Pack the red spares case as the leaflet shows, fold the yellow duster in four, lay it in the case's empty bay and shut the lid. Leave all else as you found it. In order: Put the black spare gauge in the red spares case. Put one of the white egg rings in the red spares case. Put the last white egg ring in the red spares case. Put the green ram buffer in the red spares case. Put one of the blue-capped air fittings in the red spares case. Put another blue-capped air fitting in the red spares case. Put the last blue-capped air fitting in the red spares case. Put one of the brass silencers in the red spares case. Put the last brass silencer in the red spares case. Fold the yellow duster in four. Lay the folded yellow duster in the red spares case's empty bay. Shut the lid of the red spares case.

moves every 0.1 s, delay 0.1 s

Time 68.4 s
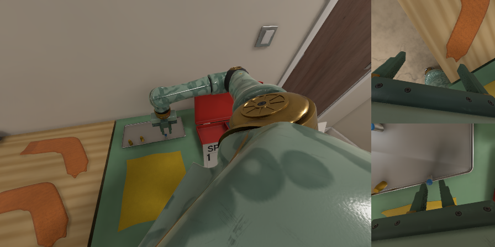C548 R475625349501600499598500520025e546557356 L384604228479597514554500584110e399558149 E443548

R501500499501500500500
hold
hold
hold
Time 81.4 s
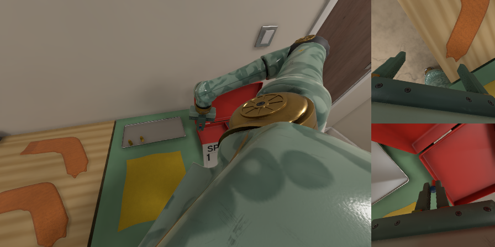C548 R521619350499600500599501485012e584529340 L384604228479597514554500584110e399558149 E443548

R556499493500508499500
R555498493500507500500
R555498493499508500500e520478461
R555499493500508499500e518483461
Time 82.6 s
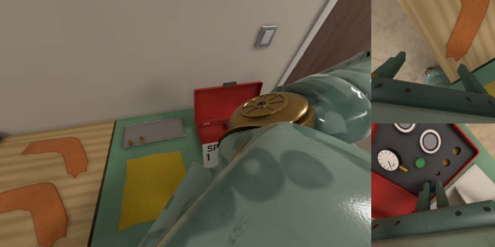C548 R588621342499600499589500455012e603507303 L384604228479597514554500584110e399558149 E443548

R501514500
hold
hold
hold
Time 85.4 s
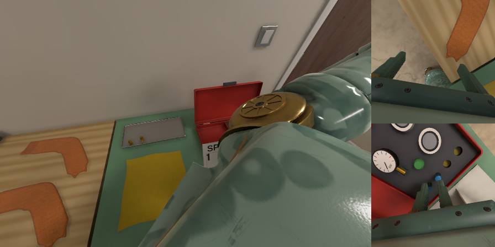C548 R584623342500600500590500456023e602507307 L384604228478597514554500584110e399558149 E443548

R445499507500493500500e489506528
R445501506500493500500e489512530
R444501506500492500503e489516531
R444501507500492501500e487520533
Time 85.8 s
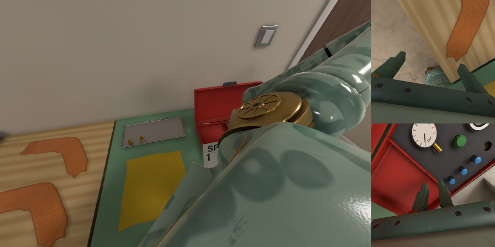C548 R561622345501600500594500466022e597509317 L384604228479597514554500584110e399558149 E443548

R445501507500492501500e484523533
R445501507500493500500e483525533
R445501507500493500503e479529533
R444501507500492501500e476531532
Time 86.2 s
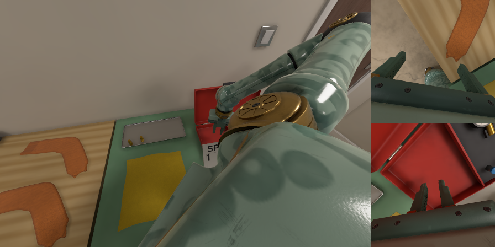C548 R537623348501600500597499476027e591518331 L384604228479597514554500584110e399558149 E443548

R444501507500492501500e473535530
R445501506501492500500
R445501505501492500500
R444500503500493501500
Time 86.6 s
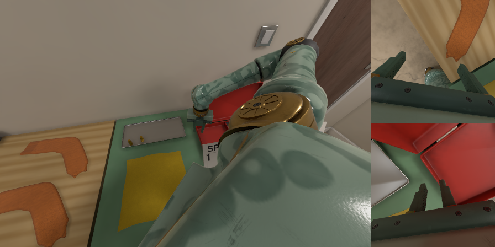C548 R514623351501600500599499488027e579533344 L384604228479597514554500584110e399558149 E443548

R444501500500493501505
R444501498501492500500
R444501497501492500497
R444501495500492501500
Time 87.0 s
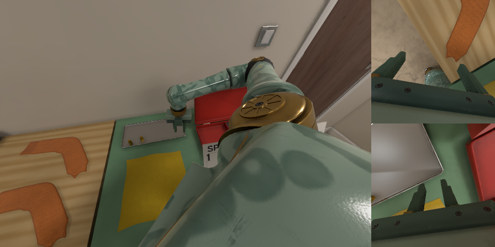C548 R490623351500600500600500499032e562548353 L384604228478597514554500584110e399558149 E443548

R445501494500493501500
R445501494501493500500
R444501494501492500500
R444501494501492501500
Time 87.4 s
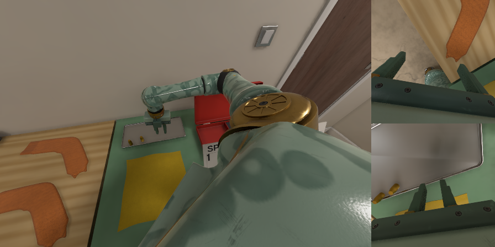C548 R466624348501600500600499510029e540558356 L384604228478597514554500584110e399558149 E443548

R447501494500493501500
R455501495500494501500
R466501497501495501500
R482501499
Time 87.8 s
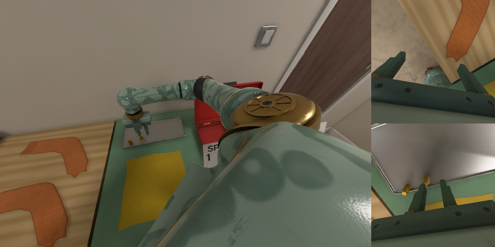C548 R445624346500600499598500519029e519563353 L384604228479597514554500584110e399558149 E443548

hold
hold
R501500500500500500500
hold
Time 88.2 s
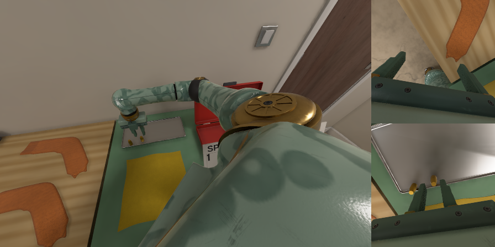C548 R442625346500600500598500521029e514564351 L384604228479597514554500584110e399558149 E443548

hold
R501509499
R502518498
R501521498
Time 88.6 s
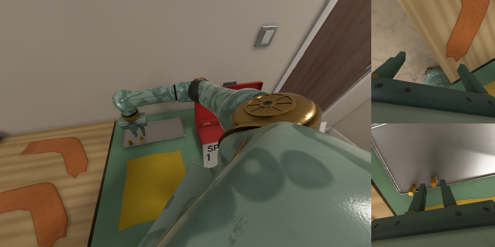C548 R442627346500600500598500521029e514565351 L384604228479597514554500584110e399558149 E443548

R500517499
R500510500
R501503500
hold
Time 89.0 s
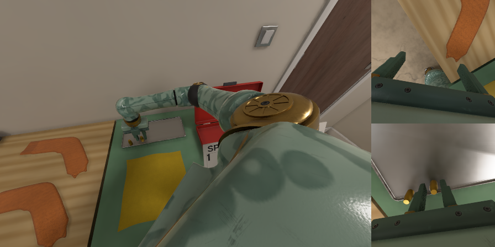C548 R442633345500600500598500521029e514568350 L384604228479597514554500584110e399558149 E443548

R501499500500500501471
hold
hold
hold
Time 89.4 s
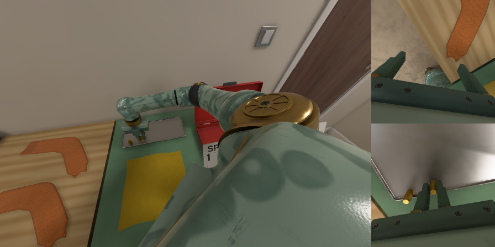C548 R443633345500600500598500521015e514568350 L384604228479597514554500584110e399558149 E443548

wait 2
R500485499
R502470500
R512464501500501499500
R525469503500503499500
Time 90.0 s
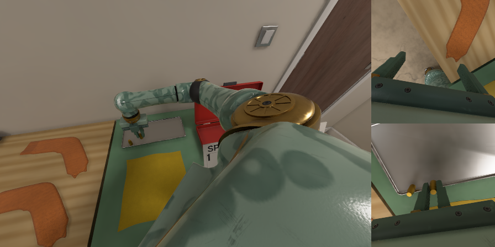C548 R443625345499600500598501521015e515565351 L384604228479597514554500584110e399558149 E443548

R540481505499505499500
R551494505499507499500
R557501505499507499500
R557501506500507500500
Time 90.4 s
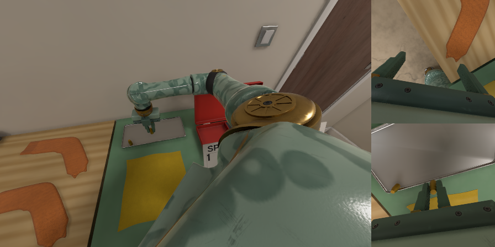C548 R460619347500600500599500513015e530559356 L384604228479597514554500584110e399558149 E443548

R557501506500507500500
R557501505499507499500
R557501505499507499500
R557501504499508499500
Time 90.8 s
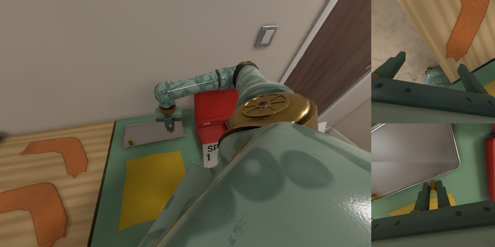C548 R484619350499600500600501503015e553552355 L384604228479597514554500584110e399558149 E443548

R557500503500508499500
R557500501500507499500
R557500499499507500500
R557499498499507500500
